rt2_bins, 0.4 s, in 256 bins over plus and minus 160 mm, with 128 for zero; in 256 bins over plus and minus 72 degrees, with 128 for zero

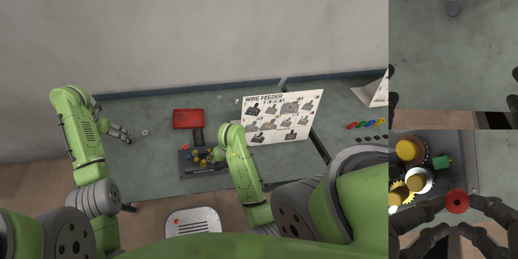R 330 -167 123, 0 0 -100, -15 -99 0, 21, tips 19 -14 144, 18 23 146, -18 11 147, -18 -12 147. L 467 311 221, 0 0 -100, 0 -100 0, 126, tips 18 74 147, 18 -74 147, -18 -74 147, -18 74 147. Base. Head -8 58. Camera 100 -9 814, 52 -7 -85, -14 -99 0

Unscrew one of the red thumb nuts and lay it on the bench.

0 127 123 128 128 127 158 242 128 128 128 128 128 128 128 128 128 128 128 128 128 128 128 128 128 128 0 128 128 128 128 128 128 128 128 128 128 128 128 128 128 128 128 128
